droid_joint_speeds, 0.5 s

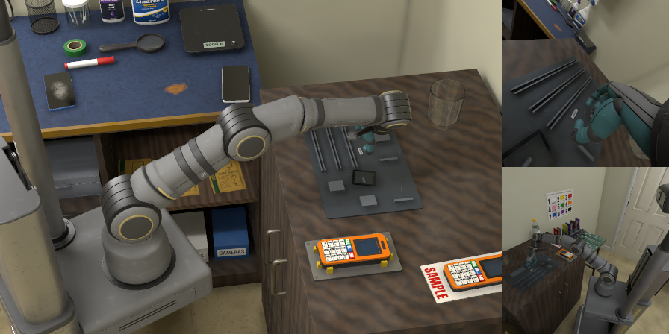R joints 14 53 2 50 37 76 -92, 608 -20 38, 0 0 -100, 34 94 0, 18, tips 14 18 90, 14 61 92, 5 37 62. Torso joints 492. Base. Camera -300 -1044 1305, 37 61 -70, 85 -53 -1

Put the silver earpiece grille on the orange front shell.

[-0.01, 0.05, 0.01, 0.01, -0.01, -0.05, -0.01, 0.78, 0.000, 0.000, 0.000, 0.000, 0.000, 0.000, 0.000, 0.000, 0.000, 0.000, 0.000, 0.000, 0.000]
